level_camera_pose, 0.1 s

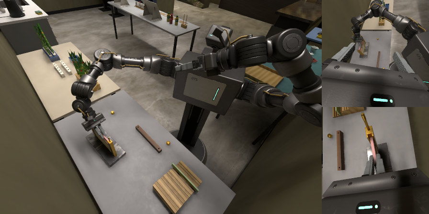R -284 764 459, 45 79 -41, -67 0 -74, 7. L 119 314 489, -70 57 44, 68 33 65, 110. Base. Camera 944, 4 74 67, 100 -6 0
R429691365545579459433500426007 L530579372430557544568533565110 B500500500

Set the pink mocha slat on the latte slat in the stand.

R429695365545579459432500426000
